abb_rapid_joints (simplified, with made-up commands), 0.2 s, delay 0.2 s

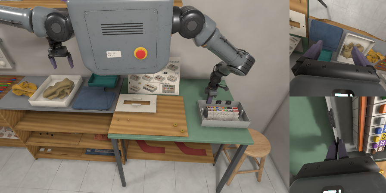R joints -4 56 -22 71 -54 -24 -15, 293 -536 56, 0 1 -100, -99 11 0, 11. L joints -12 102 -5 128 -69 -1 129, 310 436 378, 0 0 -100, 0 100 0, 94. Torso joints 741. Base. Camera -668 -65 926, 77 0 -64, -2 -100 -3
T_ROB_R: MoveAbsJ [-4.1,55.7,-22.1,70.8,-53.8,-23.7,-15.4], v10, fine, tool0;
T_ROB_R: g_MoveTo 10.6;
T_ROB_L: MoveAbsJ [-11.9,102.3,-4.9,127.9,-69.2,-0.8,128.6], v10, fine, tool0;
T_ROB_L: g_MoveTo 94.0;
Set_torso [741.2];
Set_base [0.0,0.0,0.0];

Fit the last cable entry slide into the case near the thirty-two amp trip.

T_ROB_R: MoveAbsJ [-4.0,55.4,-22.4,70.3,-53.3,-23.8,-15.7], v10, fine, tool0;
T_ROB_R: g_MoveTo 25.6;
T_ROB_L: MoveAbsJ [-11.8,102.3,-5.0,127.9,-69.2,-0.7,128.5], v10, fine, tool0;
